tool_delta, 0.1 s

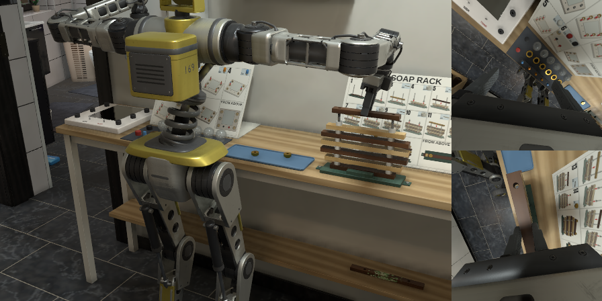R 399 457 1471, -18 98 11, 51 0 86, 23. L -318 356 1921, 0 100 0, 100 0 -2, 110. Base. Camera 670, -1 36 93, 100 4 0

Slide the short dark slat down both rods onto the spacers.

R499500506500500500489 L500500500 B500500500
